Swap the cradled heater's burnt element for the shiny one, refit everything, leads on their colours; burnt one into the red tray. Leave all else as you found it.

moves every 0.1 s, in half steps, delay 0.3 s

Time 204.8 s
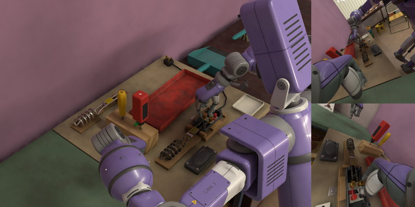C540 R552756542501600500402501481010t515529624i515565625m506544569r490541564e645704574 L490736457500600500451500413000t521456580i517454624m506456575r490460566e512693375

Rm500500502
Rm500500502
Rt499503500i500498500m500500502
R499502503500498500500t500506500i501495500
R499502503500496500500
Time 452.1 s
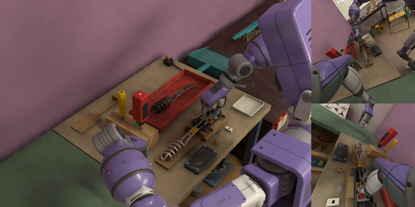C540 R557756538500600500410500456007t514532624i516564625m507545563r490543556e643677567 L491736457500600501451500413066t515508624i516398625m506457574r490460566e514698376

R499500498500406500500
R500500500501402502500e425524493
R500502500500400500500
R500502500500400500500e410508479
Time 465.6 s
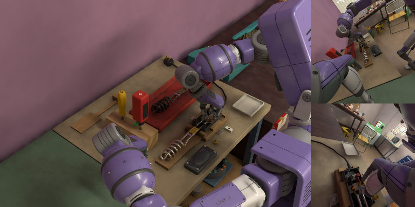C540 R557756538500600500600500502004t513533623i516561624m507545562r490543556e598689555 L491736457500600501451500413066t515508624i516398625m506457574r490460566e514698376

R500500500500508500500t502507498i501494498m500501499r500501499
R500500500500512500500t500501500i500498500m500500497r500500497
R500500500500522500500i500498500m500500497r500500497
R500500500500536500500m500500498r500501498
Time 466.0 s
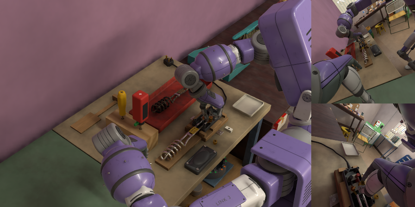C540 R557756538500600500600500500003t515534623i515561625m506543571r490540564e598690555 L491736457500600501451500413066t515508624i516398625m506457574r490460566e514698376

R500500500500564500500t501503499i501497499e519508514
R500500500500592500500
R500500500500608500500t501504499e550508531
R500500500498612501500i500496499e565502535
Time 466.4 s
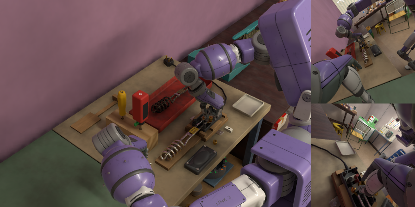C540 R557756538500600500599500483003t514534624i516561625m507544568r490541560e599691555 L491736457500600501451500413066t515508624i516398625m506457574r490460566e514698376

R499500498498612501500i499498500
R497500499498612501500t501504499i500497499e586496533
R497502499498610501500t500505499i500495499m500500499r500500499
R497502499500612500500t500506498i500494498m500501498e596486523 Le498498501
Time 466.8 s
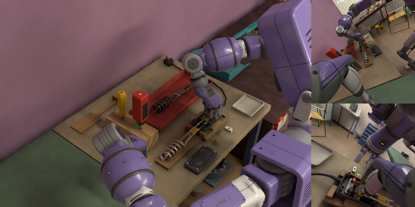C540 R557756538500600501561501421002t515535623i517560624m507544567r490542559e609692562 L491736457500600501451500413066t515508624i516398625m506457574r490460566e514699376

R498502501500614500500t500507498i501492498r500501498
R500500500498610501500t500508498i501491497m500501498r500501498e585470507 Le499500498
R500500500498596501500i502490497m500500498
R500500500500580500500t501509498r500500499
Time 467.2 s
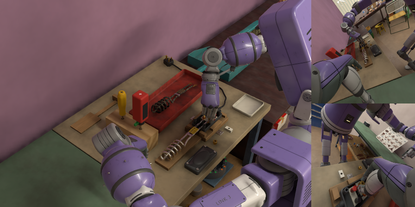C540 R557756538500600501481501402003t516535624i516561625m507544566r490542558e628690568 L491736457500600500451500413066t515508624i516398625m506457574r490460566e514698376

R497500499500568500500e515438487
R498500501500562500500i501491497e500434483
R500500500500558500500e498454487
R502500499498552501500e504488495
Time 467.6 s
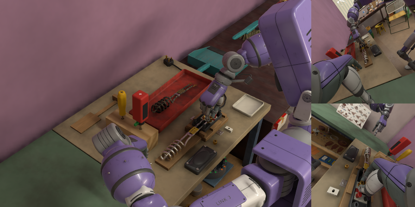C540 R557756538501600501421501439002t515535624i516560625m507545563r490543557e642683569 L491736457500600501451500413066t515508624i516398625m506457574r490460566e514698376

R499502498498550501500e513526508
R498500501500548500500t502506498i500495498e514542513
R498498501500530500500t503505498i500496499
R498500501t503506498i500495499
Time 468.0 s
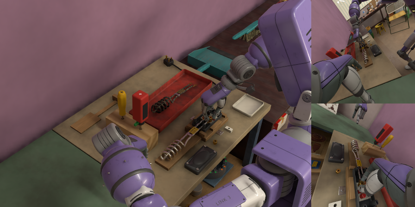C540 R557756538500600500403500477002t514535624i516560625m507545563r490543556e642673566 L491736457500600501451500413066t515508624i516398625m506457574r490460566e514698376

R498500501500502500500t503503499i500498499m500500501r500500501
Rm500500502r500499502
Rt503504499i500498499m500500503
R500500500500496500500t502503500i500498500m500500501
